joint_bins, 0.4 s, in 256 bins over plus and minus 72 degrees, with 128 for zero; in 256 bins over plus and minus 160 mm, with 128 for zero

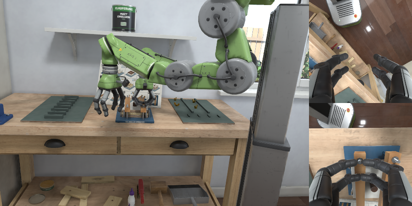R joints -2 -30 85 50 49 -133 25, 461 -186 964, 0 0 -100, 90 44 0, 10, tips 18 -14 131, 18 12 131, -18 6 129, -18 -6 129. L joints -10 -22 93 40 56 -142 -39, 482 127 1024, 0 -1 -100, 25 97 -1, 60, tips 18 38 147, 18 -38 147, -18 -38 146, -18 38 146. Torso joints 795. Base. Camera 20 953 1323, 30 -91 -27, -94 -33 6

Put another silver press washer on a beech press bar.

128 128 126 128 127 130 127 0 128 128 128 128 128 128 128 128 128 128 128 128 128 128 128 128 128 128 128 121 128 128 128 128 128 128 128 128 128 128 128 128 128 128 128 128
